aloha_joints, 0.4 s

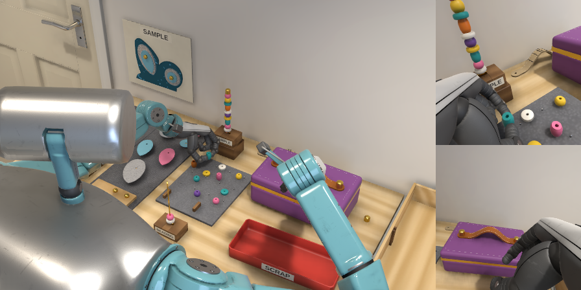R joints 65 58 -33 131 57 -87 86, 513 -216 221, 17 47 -87, 94 -34 0, 13, tips 15 27 124, 16 67 126, 6 44 74. L joints 62 14 -29 61 54 -62 14, 685 105 35, -10 -49 -87, -98 19 0, 3, tips 17 -33 106, 18 -59 108, 7 -44 66. Torso joints 227. Base. Camera -341 -551 1026, 68 41 -61, 52 -85 0
[1.082, 0.252, -0.506, 1.069, 0.937, -1.085, 0.240, 0.03, 0.017, -0.033, 0.106, 0.018, -0.059, 0.108, 0.007, -0.044, 0.066, 1.136, 1.010, -0.583, 2.284, 1.002, -1.521, 1.492, 0.14, 0.015, 0.027, 0.124, 0.016, 0.067, 0.126, 0.006, 0.044, 0.074, 0.227, 0.000, 0.000, 0.000]

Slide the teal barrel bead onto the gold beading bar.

[0.978, 0.361, -0.489, 1.482, 0.942, -1.268, 0.422, 0.00, 0.018, -0.035, 0.105, 0.018, -0.057, 0.107, 0.006, -0.044, 0.066, 1.135, 1.010, -0.582, 2.284, 1.002, -1.521, 1.493, 0.14, 0.015, 0.027, 0.124, 0.015, 0.067, 0.126, 0.006, 0.044, 0.074, 0.227, 0.000, 0.000, 0.000]
